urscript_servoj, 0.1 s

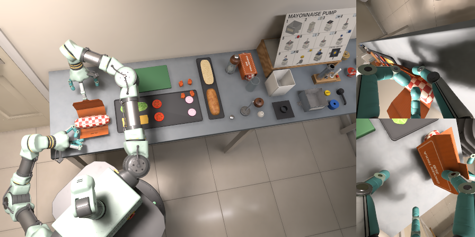R joints 109 44 -111 66 -102 125 73, 519 -336 113, -29 21 -93, 12 98 18, 120, tips 0 -68 147, 59 34 146, -58 34 147. L joints 55 5 -54 101 -128 103 114, 376 -155 27, -30 -65 -70, 29 63 -72, 9, tips 0 0 147, 16 -10 108, -17 -9 108. Torso joints 247. Base. Camera -150 -101 1374, 17 -32 -93, -75 -65 9
servoj([1.9023, 0.7667, -1.9309, 1.1553, -1.7746, 2.1892, 1.2673]) # right
rq_move(40) # right
set_thumb([0.000, -0.068, 0.147]) # right
set_index([0.059, 0.034, 0.146]) # right
set_middle([-0.058, 0.034, 0.147]) # right
servoj([0.9645, 0.0951, -0.9425, 1.7613, -2.2372, 1.7965, 1.9931]) # left
rq_move(238) # left
set_thumb([0.000, 0.000, 0.147]) # left
set_index([0.016, -0.010, 0.108]) # left
set_middle([-0.017, -0.009, 0.108]) # left
set_torso([0.247])
set_base([0.000, 0.000, 0.0000])

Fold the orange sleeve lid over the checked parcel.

servoj([1.8692, 0.8103, -1.8937, 1.2629, -1.7205, 2.1946, 1.3406]) # right
rq_move(39) # right
set_thumb([0.000, -0.069, 0.148]) # right
set_index([0.059, 0.034, 0.147]) # right
set_middle([-0.059, 0.034, 0.147]) # right
servoj([0.9623, 0.0955, -0.9357, 1.7611, -2.2331, 1.7914, 1.9886]) # left
set_thumb([0.000, -0.001, 0.146]) # left
set_middle([-0.016, -0.009, 0.109]) # left
set_base([0.000, 0.000, 0.0004])
